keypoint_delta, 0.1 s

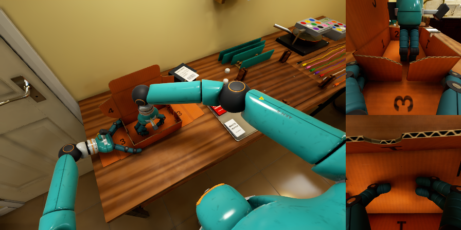R -105 628 367, 3 100 1, -85 3 -52, 46, tips 0 -32 129, 12 30 130, -12 30 130. L -191 605 328, 80 31 51, 52 4 -85, 126, tips 0 88 137, 12 -84 140, -12 -82 142. Base. Camera 631, -1 82 58, 100 1 0

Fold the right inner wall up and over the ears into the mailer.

R500508500504500502496501497t500500500i500501500m500500500 L501497501501499500501501500t500494503i500503502m500507502 B500500500
